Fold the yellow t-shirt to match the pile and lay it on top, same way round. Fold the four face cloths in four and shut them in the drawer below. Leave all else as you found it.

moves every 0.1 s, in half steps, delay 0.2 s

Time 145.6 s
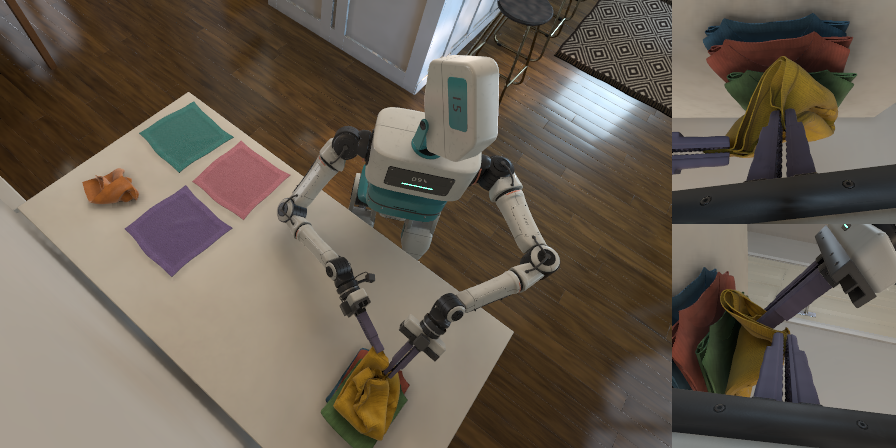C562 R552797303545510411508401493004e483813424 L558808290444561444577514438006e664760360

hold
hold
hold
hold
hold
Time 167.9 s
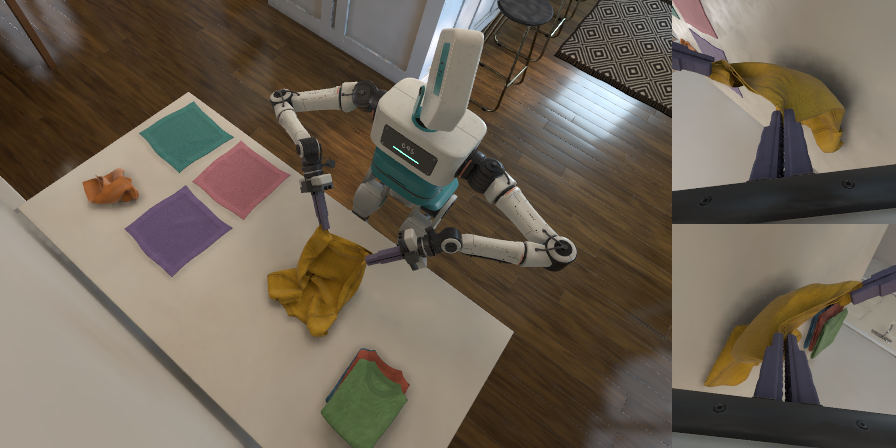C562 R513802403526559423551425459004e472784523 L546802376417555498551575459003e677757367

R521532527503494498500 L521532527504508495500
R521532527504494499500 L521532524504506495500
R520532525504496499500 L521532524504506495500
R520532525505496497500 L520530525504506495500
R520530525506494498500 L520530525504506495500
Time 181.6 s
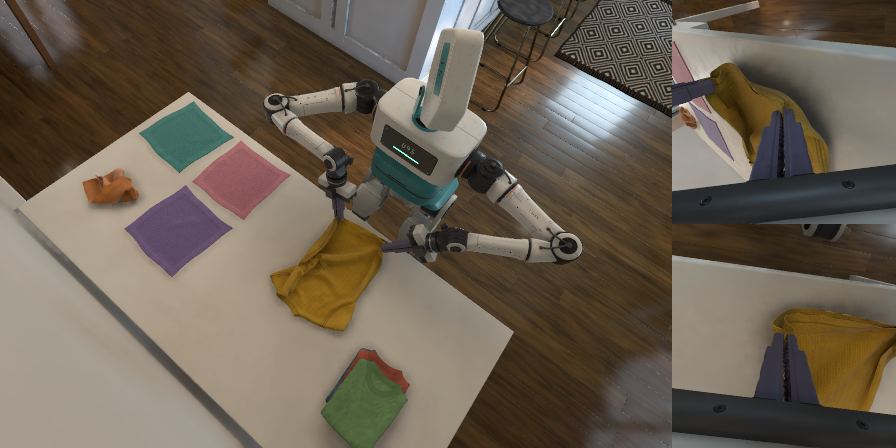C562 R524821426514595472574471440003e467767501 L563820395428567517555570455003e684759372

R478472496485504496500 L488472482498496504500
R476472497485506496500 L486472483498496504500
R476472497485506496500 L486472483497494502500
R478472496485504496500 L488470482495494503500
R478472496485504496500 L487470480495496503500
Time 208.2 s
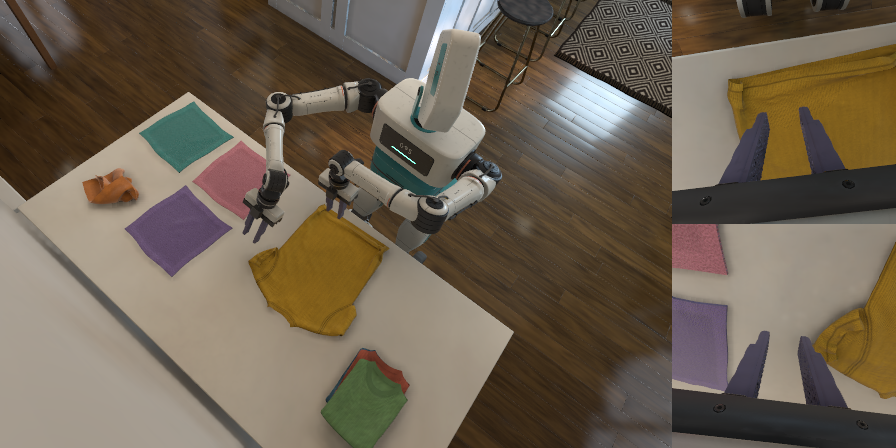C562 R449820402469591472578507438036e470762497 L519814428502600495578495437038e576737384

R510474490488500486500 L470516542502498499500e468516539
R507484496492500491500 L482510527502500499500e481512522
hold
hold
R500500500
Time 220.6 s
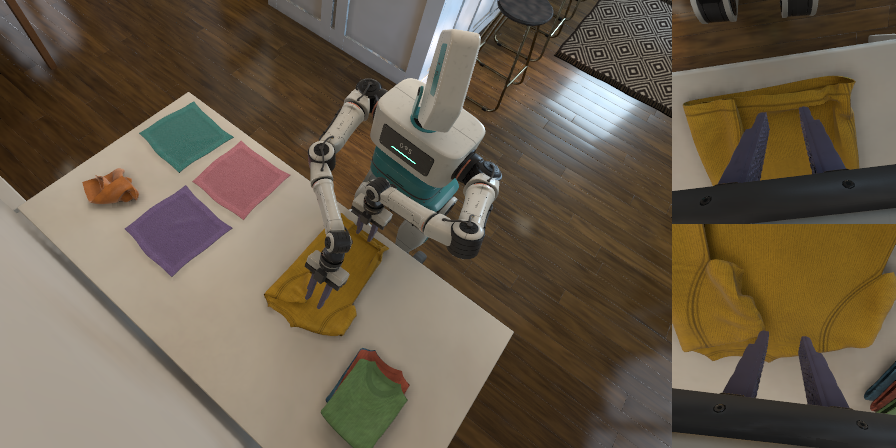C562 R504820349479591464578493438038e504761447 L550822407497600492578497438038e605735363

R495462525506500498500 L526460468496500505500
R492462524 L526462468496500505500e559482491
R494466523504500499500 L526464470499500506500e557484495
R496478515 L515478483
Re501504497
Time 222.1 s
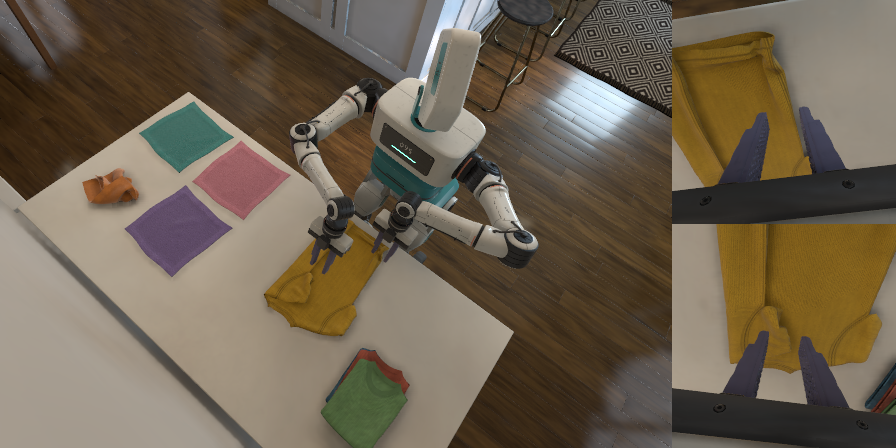C562 R509807376484596476578498437038e489756459 L558808378485598484578502437038e636734357

R524498564511500495500 L497494439495500506500
R524496561509500496500 L498496441493500504500
R528496556509500496500 L495498443493498504500
R531500549511500495500 L490500449495498506500
R536504536509500496500 L484502455495500506500
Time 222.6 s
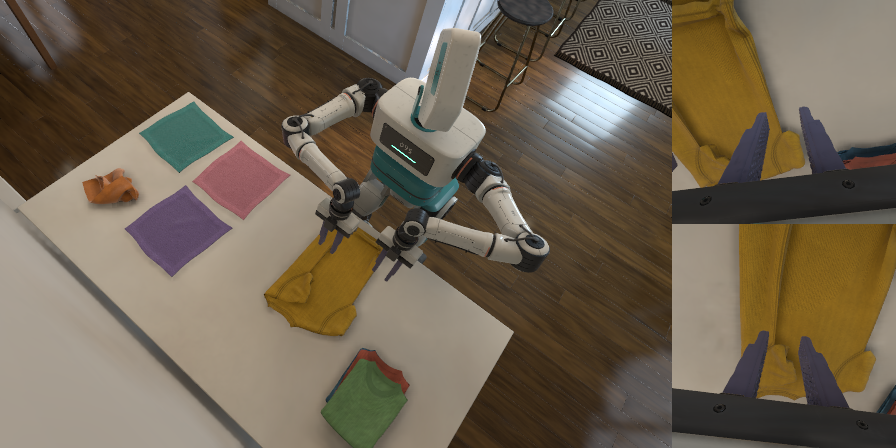C562 R515806392487598483578499437038e484756466 L557807363481596480578503437038e643738357

R541508525505500497500e505494494 L482504459e498498501
R546512517505500497500e511484488 L478506467498500504500
R546512510506500498500e516486482 L473508470496500505500
R549512505506500498500 L472512473
R551514504505500497500 L472512473497500502500
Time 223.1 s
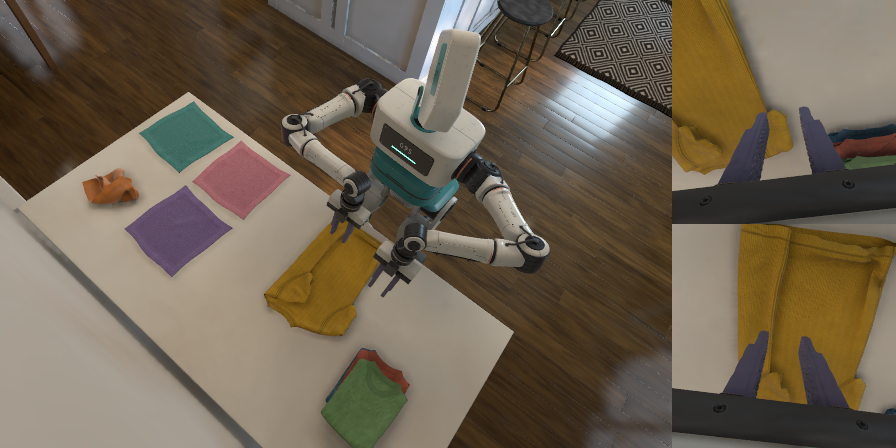C562 R527808399490599489578501437038e486753463 L551809351476594476578504437038e642738357

R548514503505500497500 L471508471496498505500
R548514503 L472510473
R550514502503500498500 L472510473498500504500
R551514504505498497500 L470512474498500504500
R549514505505500497500 L472510473496500505500
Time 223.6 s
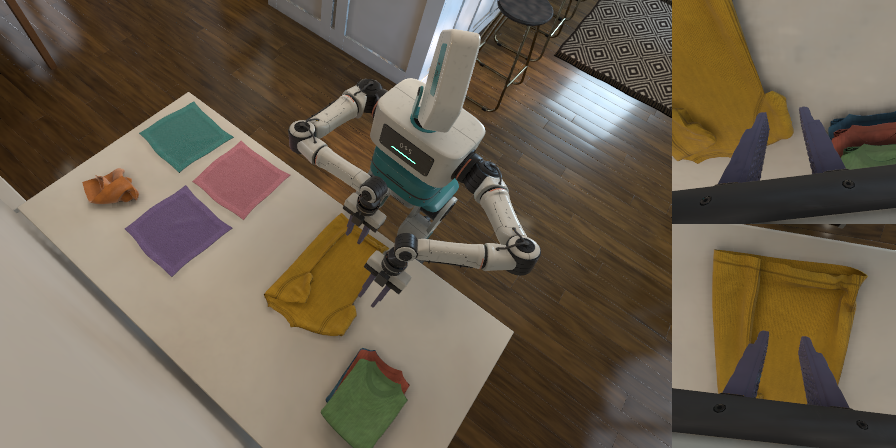C562 R541812400492599493578502437038e493755456 L543812344474593474578505438038e636741356

R548514503503500498500 L471510471
R550514502503500498500 L471510471498500504500
R550514502503500498500 L470510474496500505500
R549514505503500498500 L472510473
R547514505503500498500 L473510475498500504500
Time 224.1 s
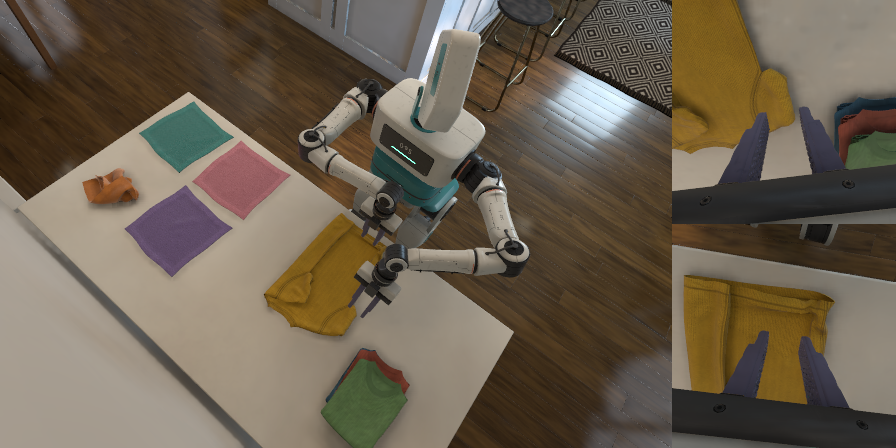C562 R554815401494600497578503437038e501757450 L536814337471592473578506437038e630743355

R527508501503500498500 L483506485
R509502499
hold
hold
R503510498500500500496 L496510493498500501504
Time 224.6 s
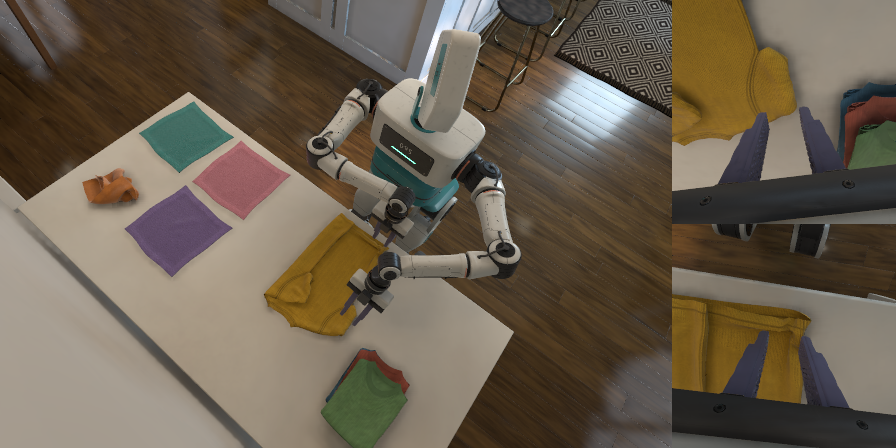C562 R561817402495600500578504437038e505758447 L532816333469591471578507437038e627744355

R508520494 L491520487
R512522492 L490524485500498500500
R510522493 L490524485
R510522493 L490522485
R510522493 L491522487
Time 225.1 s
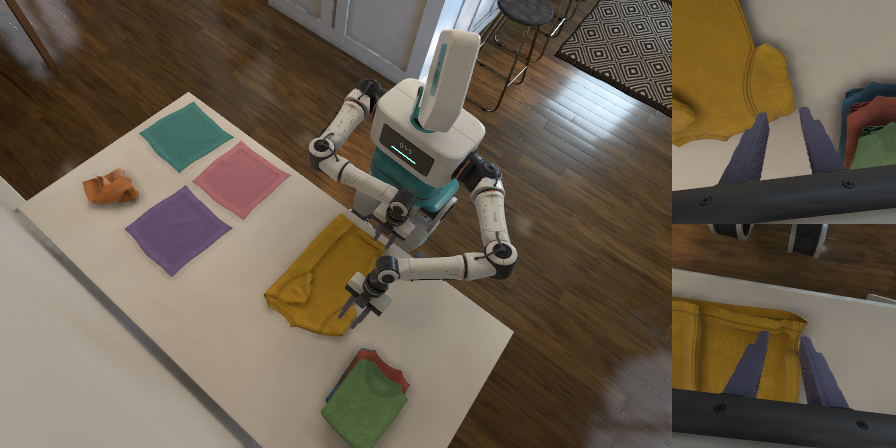C562 R563821401495600500578504437034e507760446 L530820330469590471578507438042e624747355

R509522492 L491522487
R505522494498500501500 L492522488
R505522497 L494524492e491504501
R504522499 L497522495
R502522499 L497520499
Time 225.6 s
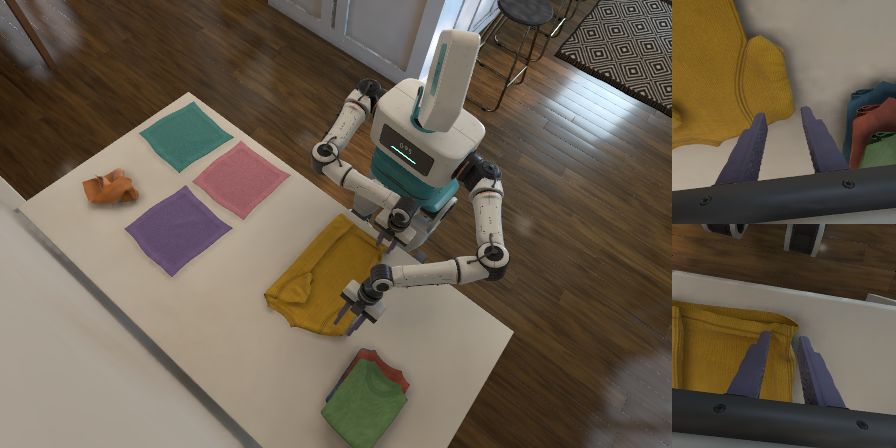C562 R565828399495600499578504437034e509763444 L527826327469590471578507438042e621750355

R500522500 L500520500
R500514500 L500514500
hold
hold
hold
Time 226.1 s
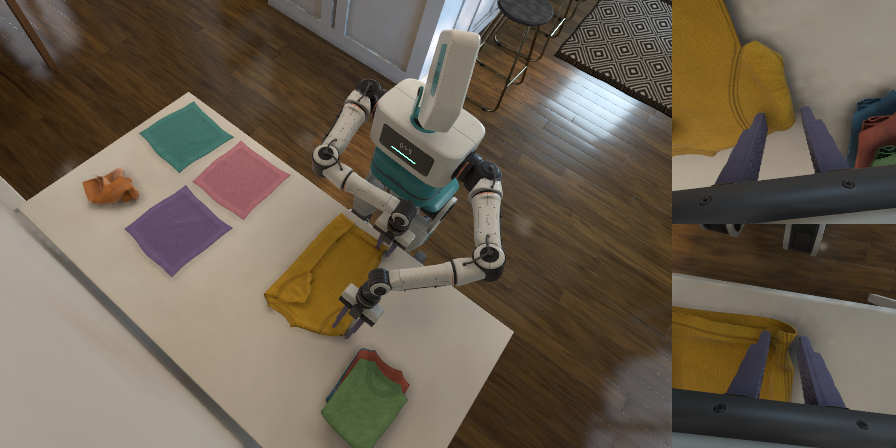C562 R566832399495600499578504437034e509765444 L527831326469590471578507438042e620751355

hold
R500502500 L499504498
R500504500 L499508498
R500504500 L499508498
L499506498
R501504502 L500508500
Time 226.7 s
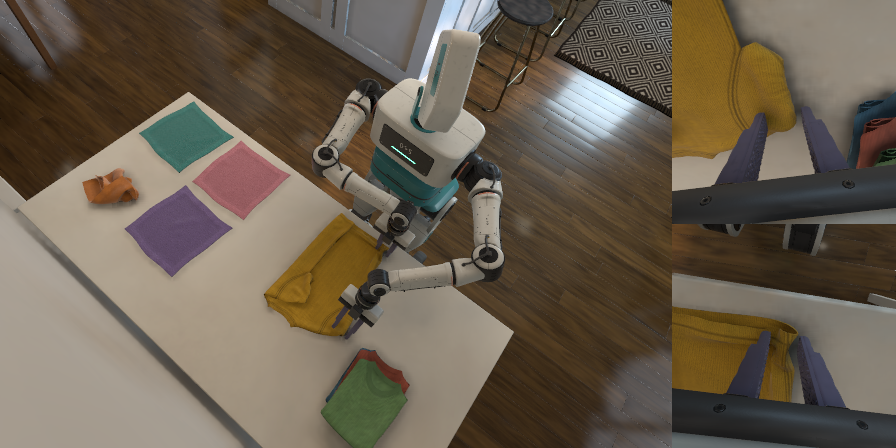C562 R566833399495600499578504437034e509765444 L527832326469590471578507438042e620752355

R501506502 L500508500
R501506502 L500508500
R500506500 L499510498
R500508500
R500508500 L502510499
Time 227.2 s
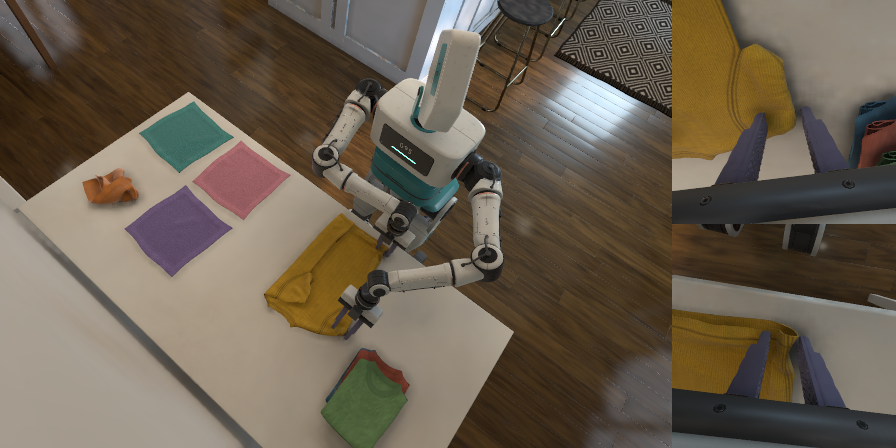C562 R566834399495600499578504437034e509766444 L526833326468590470578507438042e620752355

R501510502
hold
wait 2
R500508500501500497496 L500510500500500500494
hold
R498508501500500500490 L497510502501500497488
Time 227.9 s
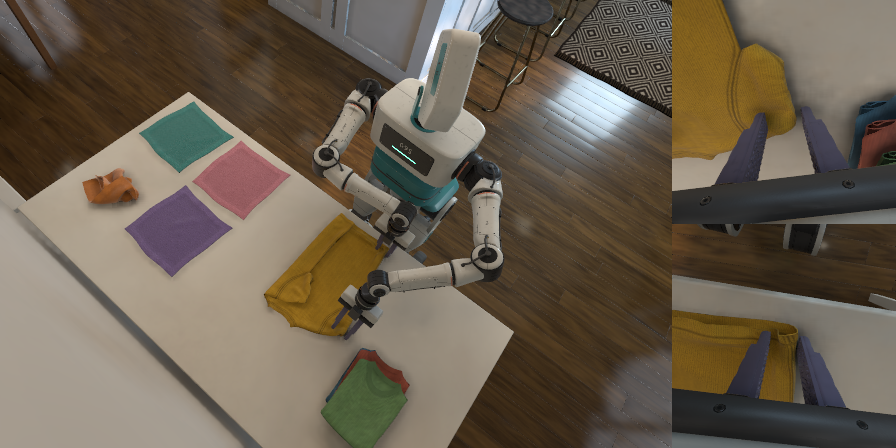C562 R566834399495600499578504438034e509766444 L526833326468590470578507438042e620753355

R497506502 L495510503
R497506502499500498497 L497510502502500499494
R495506503 L496512505
R497506502500500500495 L498512504499500498494
R495506503 L496512505
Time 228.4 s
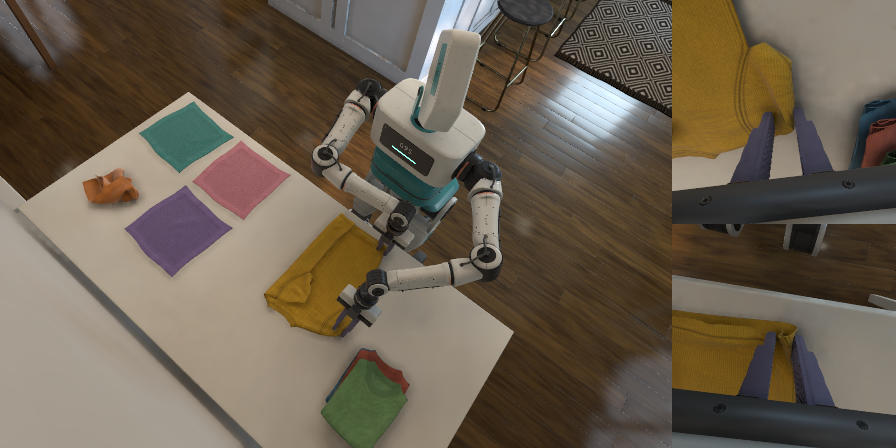C562 R565834400495600499578503438016e508766445 L525833327468590470578508438019e619753355

R495504503500500500496 L498512504502500499493
R495504503 L496512505
R497506502502500499496 L498512504501500497496
R495506503 L496512505
R493506504500500500495 L496512505
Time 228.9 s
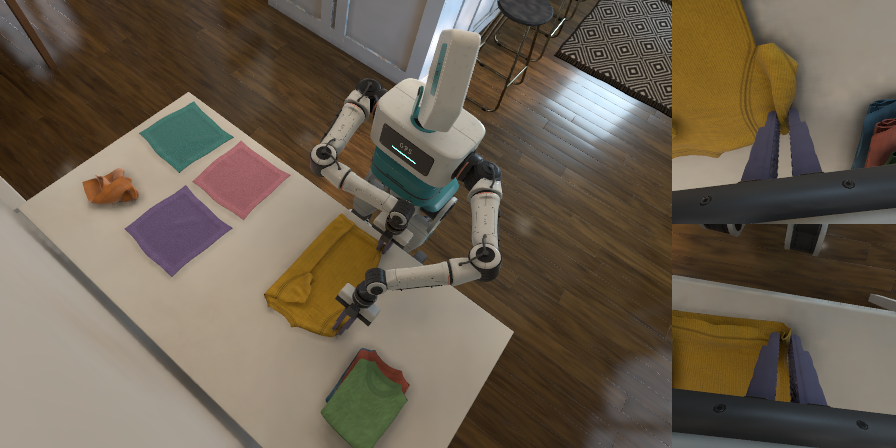C562 R565834401495600499578503438007e508766445 L524833327468590470578507438008e618752355

R493506504 L496512505502500499495
R493508504 L496512505
L498512504
hold
hold
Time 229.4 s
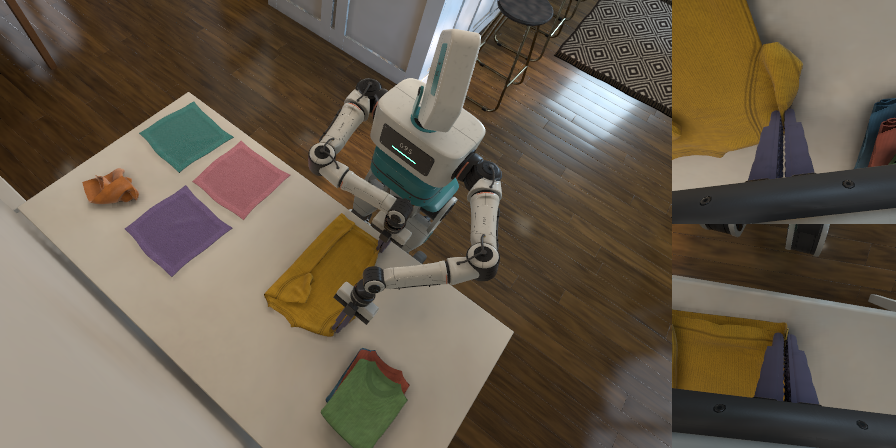C562 R564834401495600498578503438003e506766446 L523833328468590470578507438004e617752356

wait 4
R497504502499500498500 L499504503501500497500
R497500502498500497500 L498496504499500496500
R497498502498500497500 L496488505498500497500
R497494502497500495500 L493478504498500497500
R497492502497500495500 L490474507497500495500
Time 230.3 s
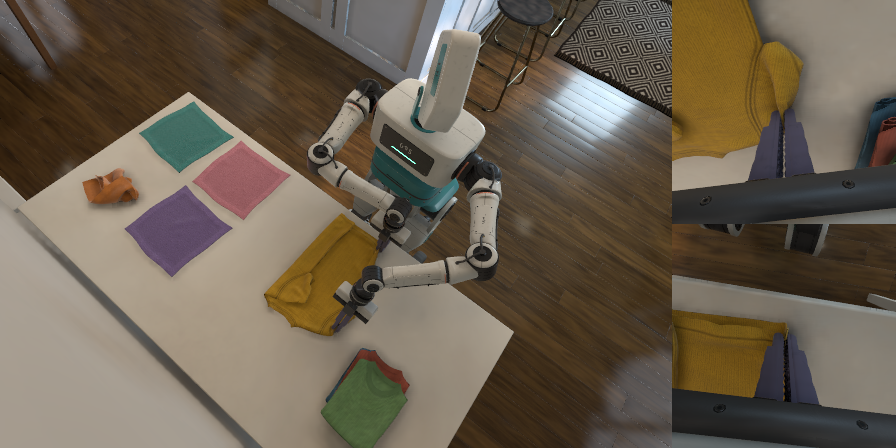C562 R563834402497600497578501438003e504766447 L523832329470590470578505438004e615751356

R495492503496500493500 L485474510497500495500
R496492505496500493500 L485474513497500495500
R493492504496500493500 L481472515497500495500
R493490504496500493500 L476472519497500495500
R492490506496500493500 L473476521496500493500
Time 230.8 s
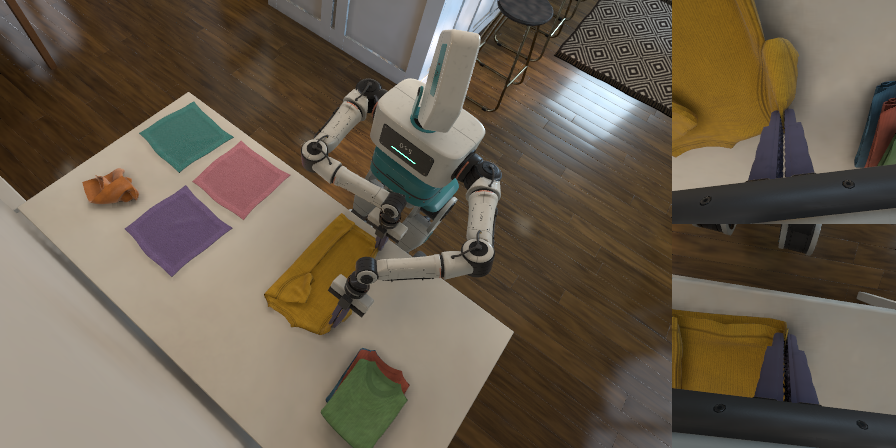C562 R562832403503600493578493438003e499766451 L519824332474591467578500438004e610747358

R491492508496500493500 L470478523496500493500
R490494510496500493500 L466480525495500496500
R490494510494500492500 L466484528495500496500
R490496510494500492500 L464488529496500493500
R488498508496500493500 L463494530496502493500
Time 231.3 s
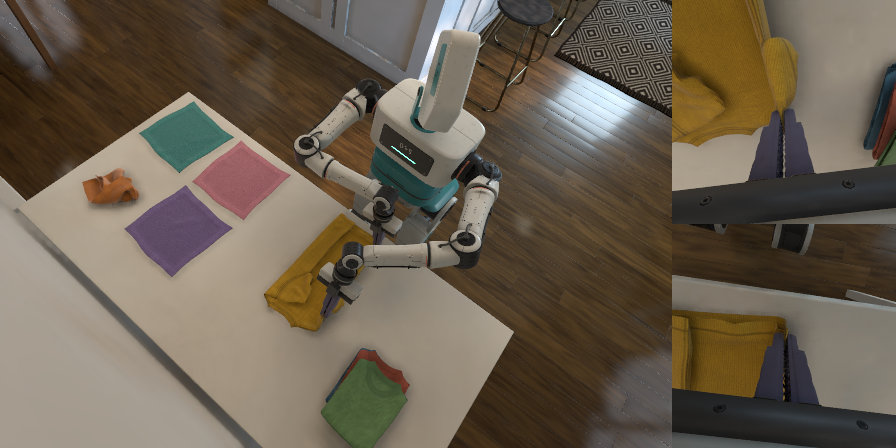C562 R560829405509599488577485438003e492767457 L510818339479590463578493438004e599744363

R488498508496500493500 L464498529497502495500
R490500510494500492500 L465502526495500496500
R490502510494500492500 L465506526494500495500
R490504510496500493500 L469510526496500493500
R492504506496500493500 L474512522497500495500
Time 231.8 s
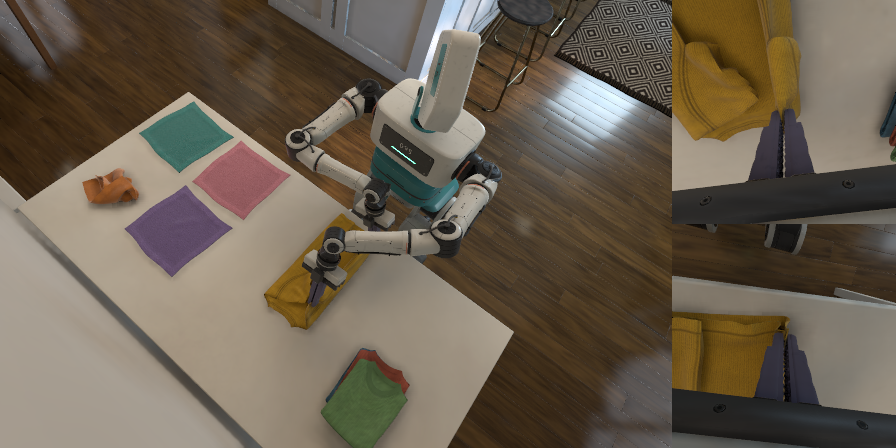C562 R557829407515597483576477439003e486770464 L501817346483590460577487438004e586745372

R493504504496500493500 L476516519495500496500
R493506504496500493500 L478520517495500496500
R496506505496500493500 L483520514497500495500
R495506503496500493500 L487522509497502495500
R497508502496500493500 L490522507
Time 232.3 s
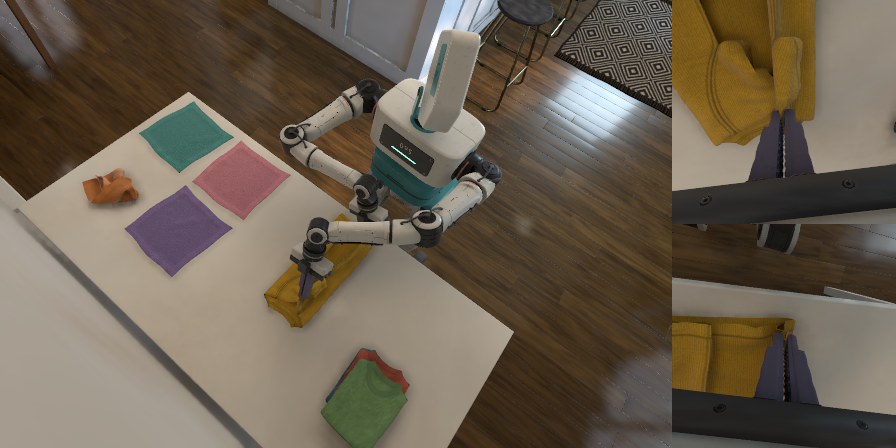C562 R555830409521595479574470440003e482773471 L494822352488589456577481439004e576749380

R498508504497500495500 L492520506496500498500
R498508501497500495500 L495520503495500496500
R498506501497500495500 L497518502
R500504500 L498512501499500498500
hold
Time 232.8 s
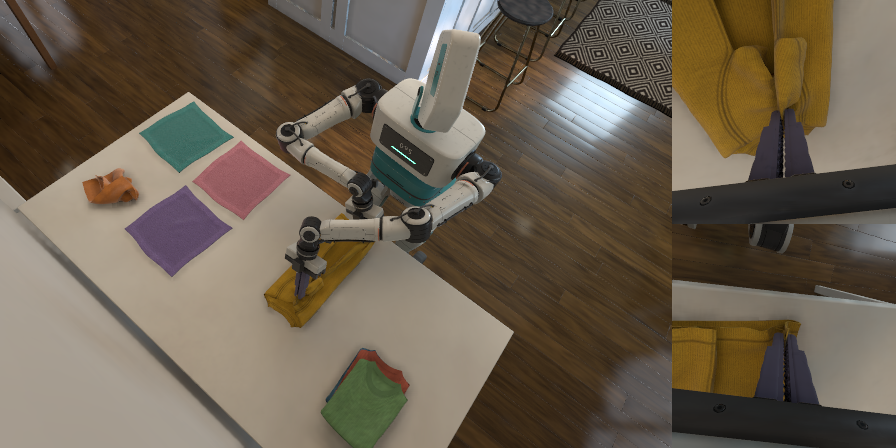C562 R554832409527593475572463441003e479776475 L492828353490588454575476439004e572753384

hold
hold
hold
hold
R500500500504500507527 L500496500504500502526
R501498502508500512500 L500494500506500505500
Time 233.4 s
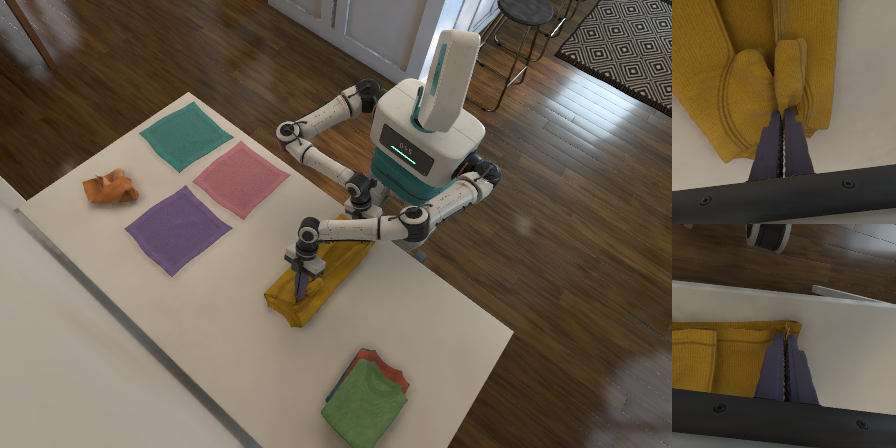C562 R554832409527593475572463442003e479776476 L492828353491588453575476439004e572754384

R499498503510500515500 L497494499506500508500
R495498503510500515500 L493494504506500508500
R492498506508500512500 L490496507504500507500
R490498510506500508500 L486498512504500507500
R486500512504500507500 L483500514504500507500
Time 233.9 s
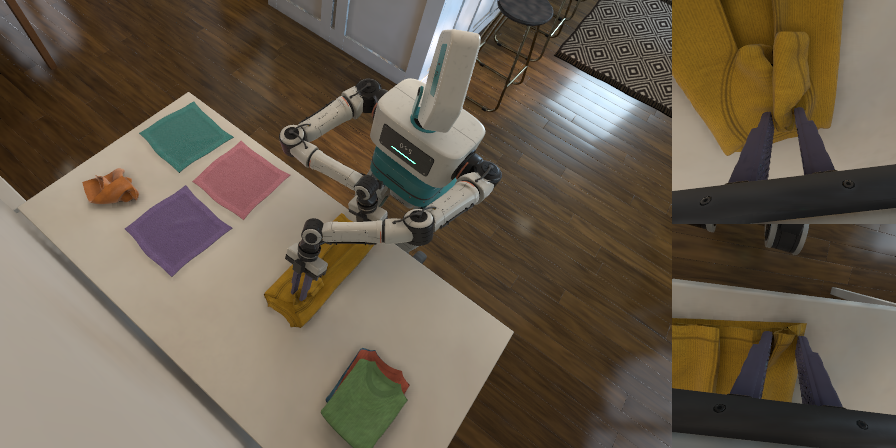C562 R553832410515597483576478439030e483771468 L491827354485590459577485438030e575752381

R485500513504500507500 L481500515503500505500
R483500511507500507500 L481500515503500505500
R483500511507500507500 L481502518504500507500
R485502513506500508500 L481502515504500507500
R486502515504500507500 L481500515504500507500
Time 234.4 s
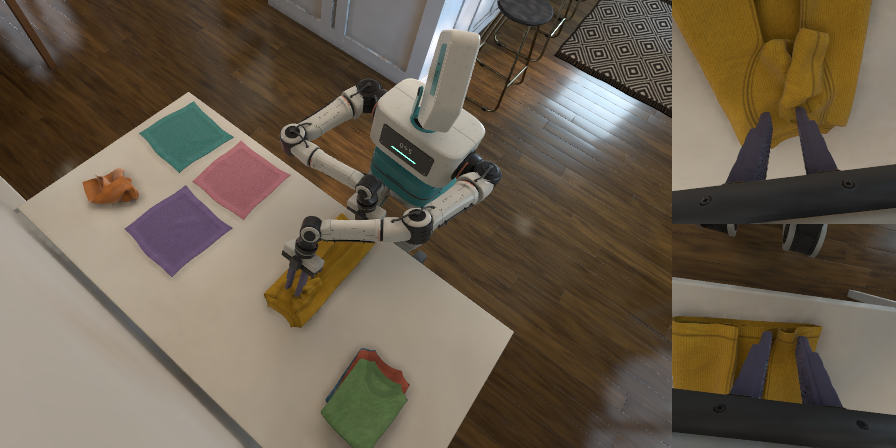C562 R549832413509599488577486438030e483769467 L486827358480590462578491438030e574753382

R485500513504500507500 L480500516504500507500
R482500512507500507500 L480502516504500507500
R485500513507500507500 L481502515504500507500
R485502513506500508500 L481500515504500507500
R485502513506500508500 L481500518504500507500
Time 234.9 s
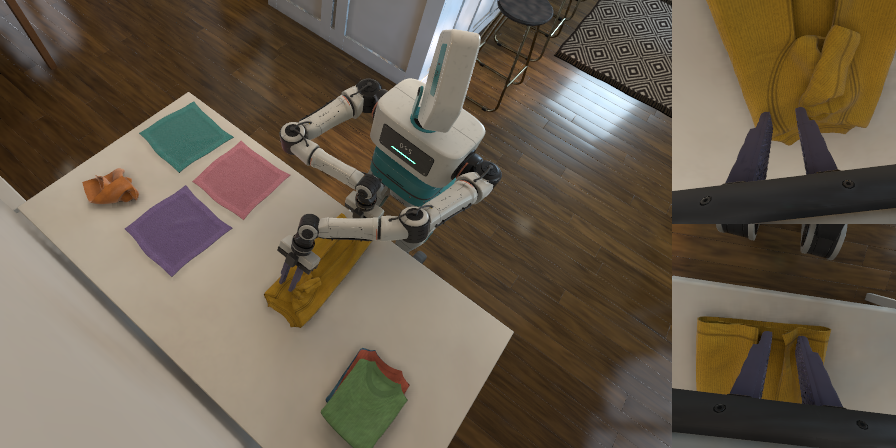C562 R544832417501600494578495437030e483767467 L480827363474590466578499438030e572755384

R485500513507500507500 L481500518504500507500
R485500513506500505500 L481500515504500507500
R483500511504500507500 L483500514504500507500
R478496515506500508500 L486498515504500507500
R476490519506500508500 L493492512503500505510
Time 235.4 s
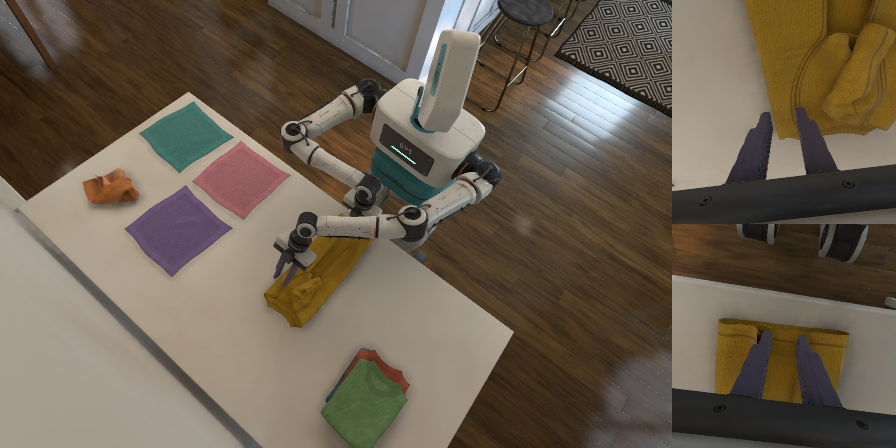C562 R540832421496600499578503437030e483765467 L476827367469590469578506438030e571756386

R470480523501500504500 L507482507503496501500
R464470525497500499500 L521474505502492496500
R456462528494500499500 L529468504503492493500
R453458530 L536464500503492493500
R453456530497500499500 L539462497502492492500
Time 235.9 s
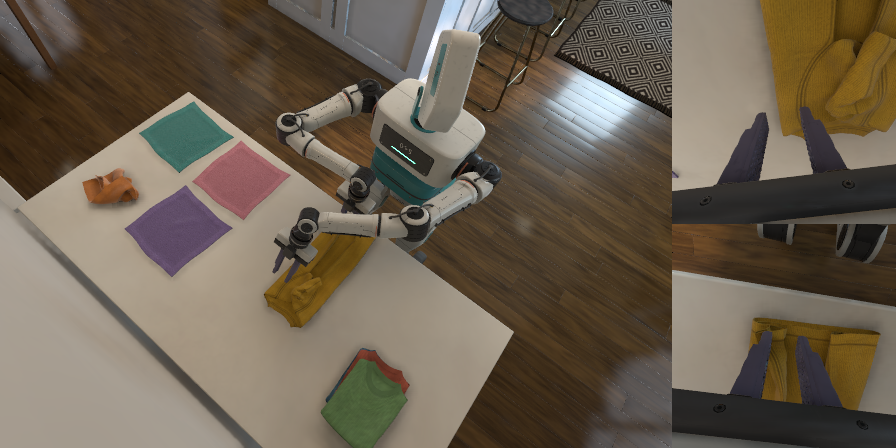C562 R529824428493600498578504437030e477761476 L480821369472591471581506442040e573752384

R453456530496500501500 L539462500502492492500
R451456531496500501500 L539462500503490493500
R453456530496500501500 L539462500503490493500
R453456530497500499500 L539464500502492492500
R455460530497500499500 L534466501502492492500
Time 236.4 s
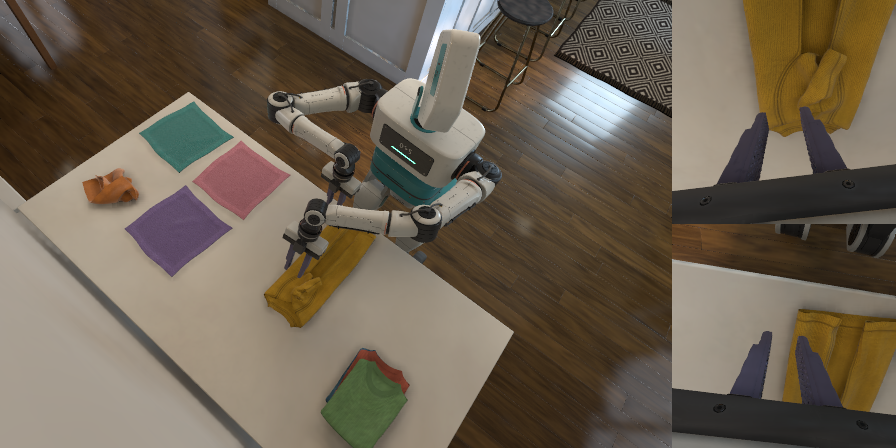C562 R517813435493600493578501437030e470755493 L489811369479593470586503449040e578744379

R474476518497500499500 L522480500
L507492500
R499500498
hold
R498498501500500500470 L501500502502498499506
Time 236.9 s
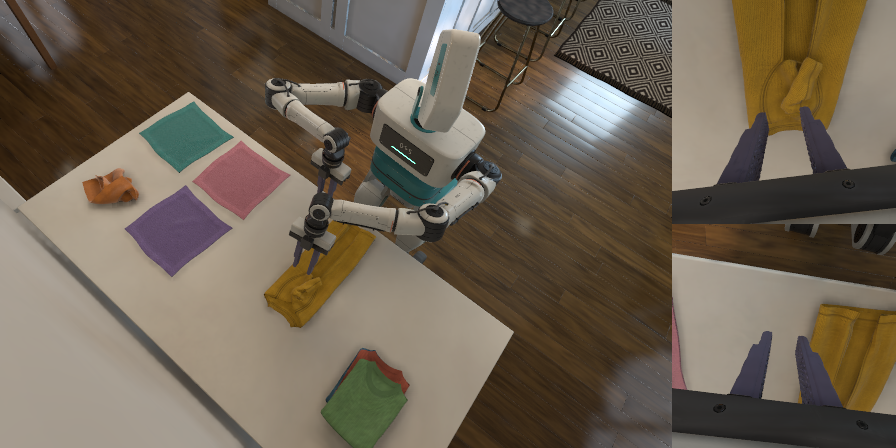C562 R511807439493599491578500437030e469754502 L494806369483594470588500452040e580740379

R487492506498496501500 L516500509503490498500
R476484511495490503500 L528500517506482498500e511484495
R471480515493488504500 L533498521507478500500e512484492
R471480515493488504500 L533498521506476498500
R471480515495490503500 L533500521506476498500
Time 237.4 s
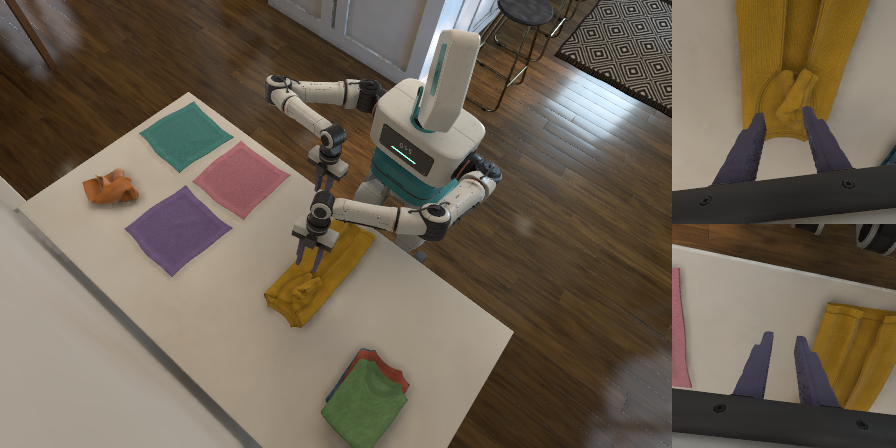C562 R506804442492599487582499443000e468753509 L500806373488595472594501465046e582738377

R471480515495490503500 L532498519506478498500
R471480515495488503500 L533498521508478497500
R471480515494488502500 L533498521509478499500
R470480513492490503500 L533498521509478499500
R472480512493490504500 L533498521506478498500
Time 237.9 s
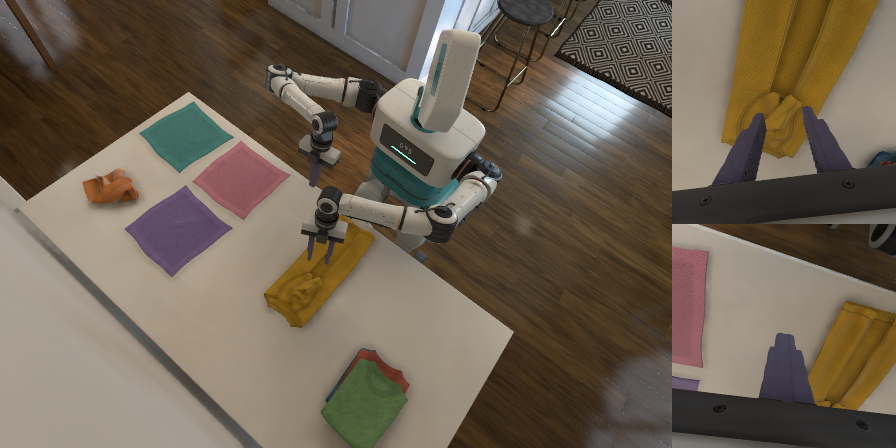C562 R498798446491598480588498452000e468753521 L509806378495597477599502486046e585736375

R471480515495488503500 L533498521506478498500
R471478515495488503500 L533498521508476497500
R471480515493490504500 L533498521508476497500
R470480513493490504500 L532500522508478497500
R471480515495490503500 L532502522506478498500
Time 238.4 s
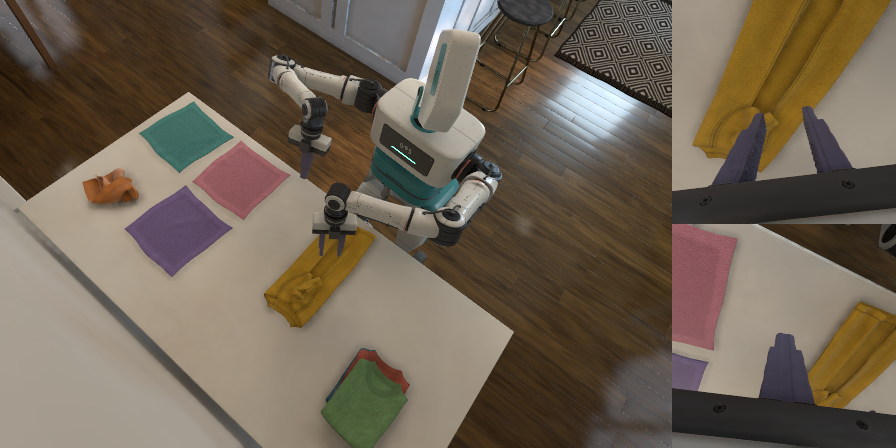C562 R490792450490596473593499462000e470754533 L519805384501598483600501508046e589735372

R471480515495490503500 L529502524506478498500
R471480515495488503500 L524504525506478501500
R472482512492488503500 L522508529504480502500
R475484510492490503500 L520510530504480502500
R481486511495490503500 L517510529503480505500
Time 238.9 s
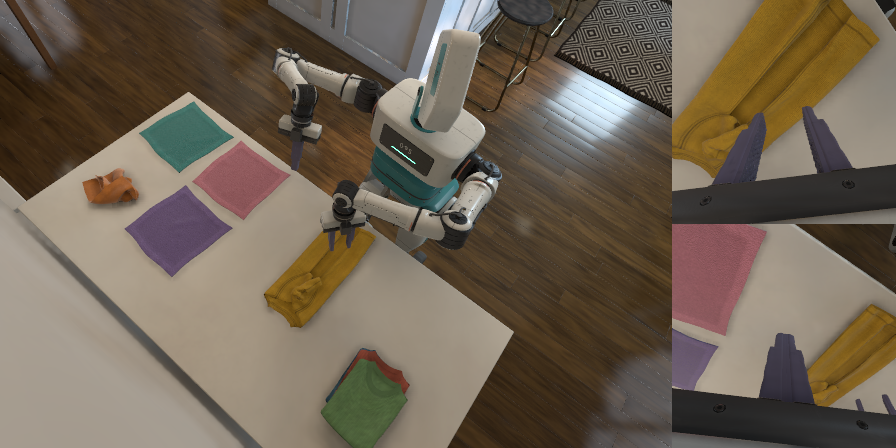C562 R483787453491594467596499472000e474755543 L525806390503599487596501526046e593734370

R486488507 L517512529503480505500
R489492505 L519512531502480503500
R494496502500500500500 L517512532502480503500
R497498502 L517512532504482502500e504494499
L519512531504482502500
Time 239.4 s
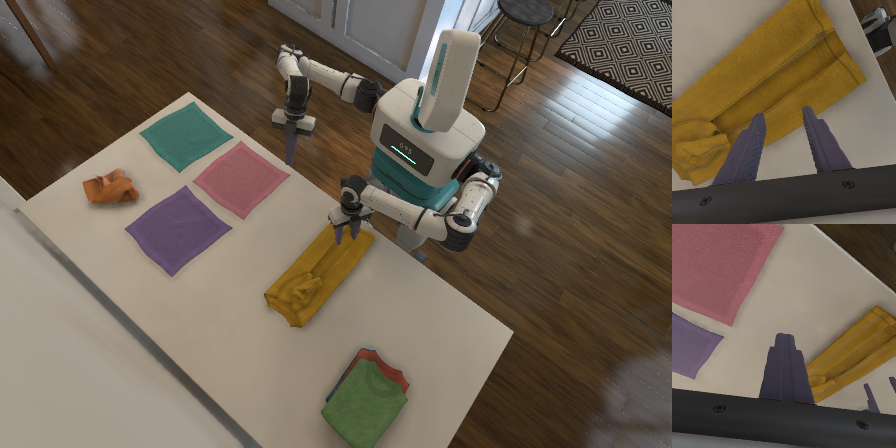C562 R479785455491593464597500476000e475755546 L531810400501600490589504546046e595734369

L517512532502480503500
L516512530502480503500
L516512530503480505500
L517512532503480505500
L517512532504480502500
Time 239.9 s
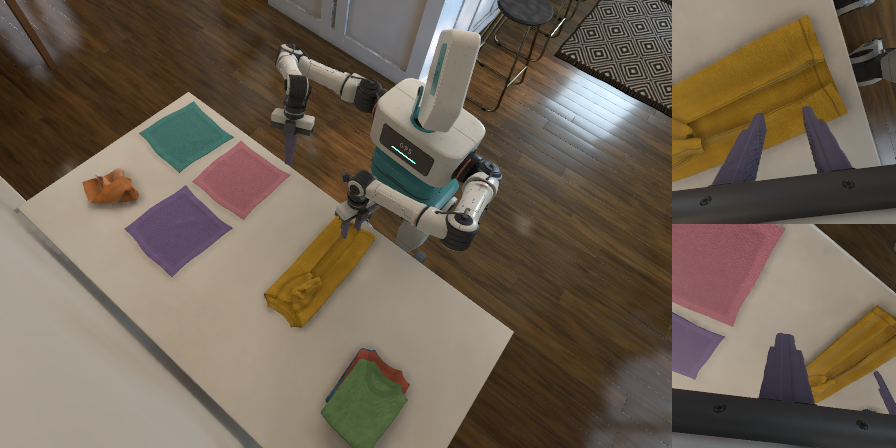C562 R479785455491593464597500476000e475755546 L535813408499600492579506561046e596733369

L517512532504480502500
L517514532502480503500
L517512529502482503500
L515510529502482503500
L510506518
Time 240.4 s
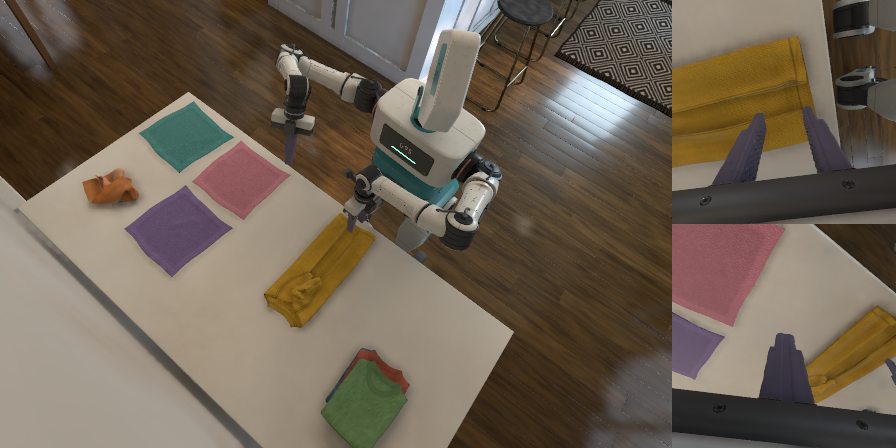C562 R479785455491593464597500476000e475755546 L540816417497600494565506576046e595733369

hold
hold
hold
R512508497504512495540 L502500499502500503500
R524514493506524491540 L504502499503500505500
R528516491508528490540e489488469 L505502497506500505500
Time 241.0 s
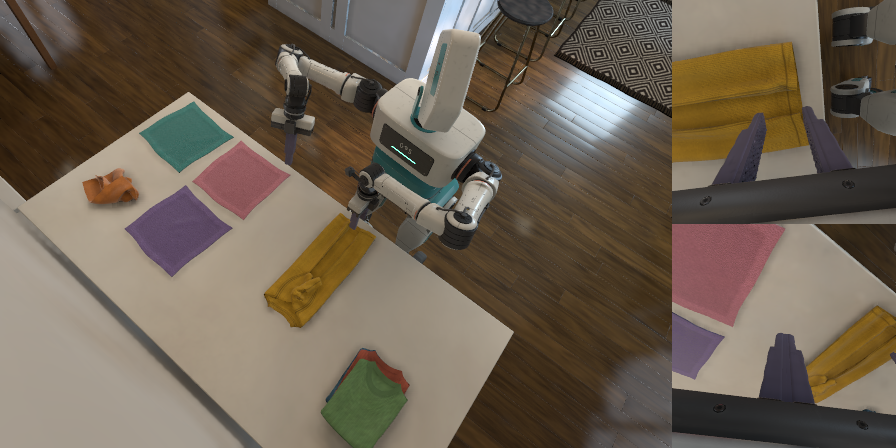C562 R479785455491593465597500475000e475755545 L541817418496600495562507578046e595733369

R529516493509528489540 L507500496506500505500
R529516493509528489530 L507500496503500505500
R527518494509528489500 L506502498503500505500
R526516492508526490500 L505502497503500505500
R528516491507526488500 L505500497504502507500
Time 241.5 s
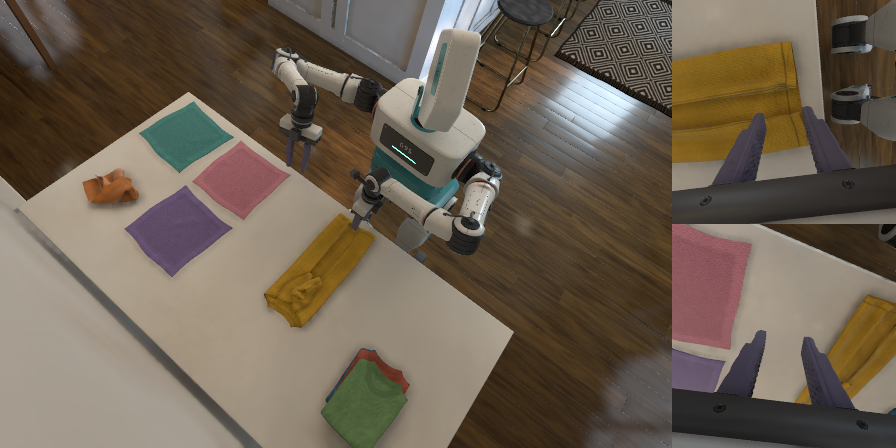C562 R487789453492596475586494450044e471753536 L543817418491600499562507578046e601734365

R528516491508528487500 L505500497504502507500
R528516491509528489500 L505500497505500504500
R528516491509528489500 L505502497505500504500
R527516494509528489500 L505500497503500505500
R526516492507526488500 L506500498503500505500
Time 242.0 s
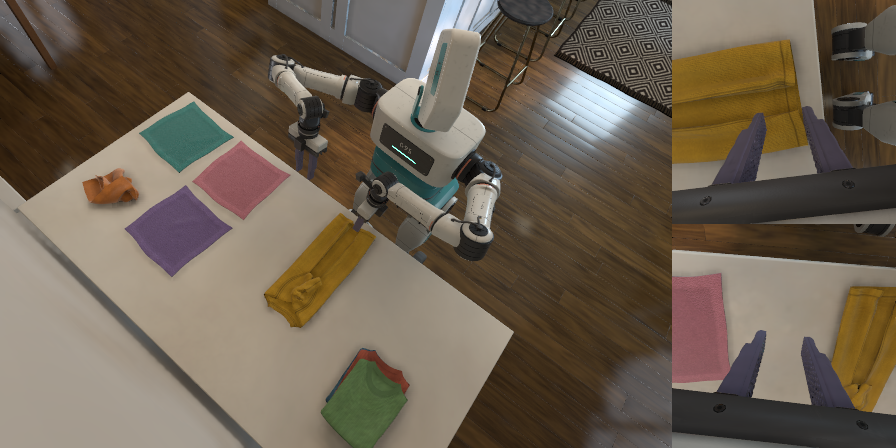C562 R495794450497599484569490428044e469752526 L544817417486599503562506578046e607736362

R528516491507526488500 L506500498504500507500
R528516491509528489500 L505502497504500507500
R527516489509528489500e498498475 L507502496503500505500
R525516490508528490500e499496481 L505500497505502504500e523500494
R525514490507528488500 L505500497505502504500e524500493
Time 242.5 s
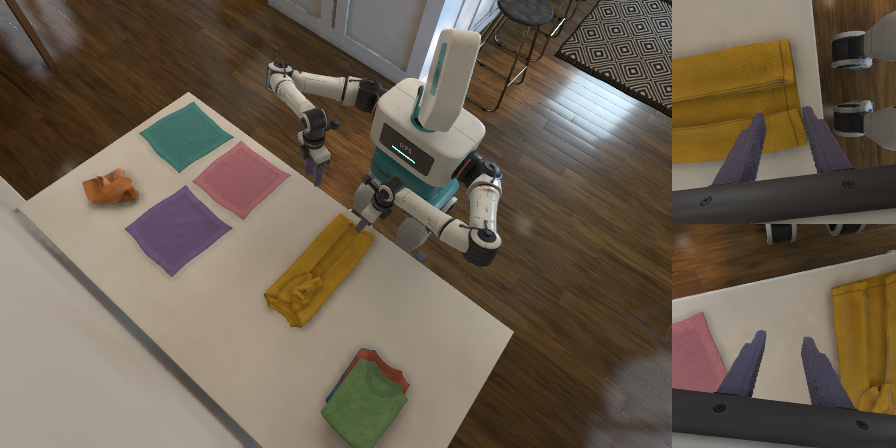C562 R502798448505600492546491412044e468752518 L545818416480598507562507578046e613738359

R525514490508526487500 L507500496503500505500e523508491
R525516490509526489500 L505502497504500507500e523510491
R527518489508528490500 L505500497504500507500e524508493
R527518489507528488500 L505502497503500505500
R527518486502526489500 L506502498505500504500
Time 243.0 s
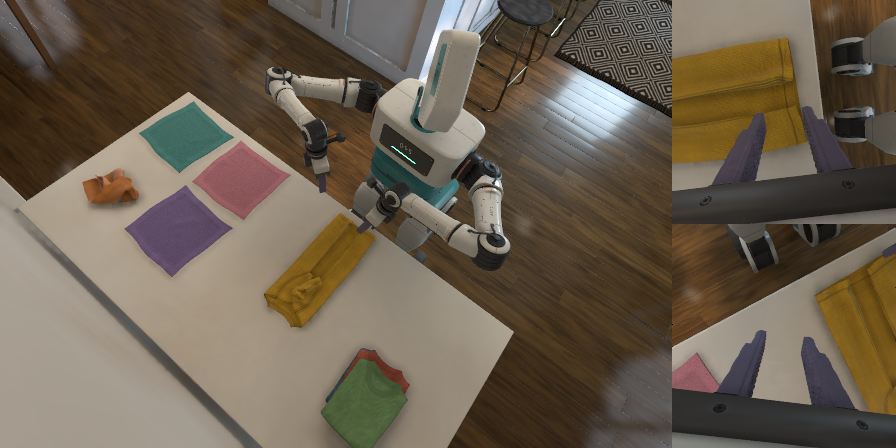C562 R510803445515599498518495402044e468753513 L547818415475596512562507578046e619739357

R526520482498528489500 L508500497505500504500
R525520480495528489500 L507500496504500507500
R524520479495528489500 L505500497504500507500
R524522479495528489500 L505502497503502505500
R525522480495528489500 L505502497503502505500
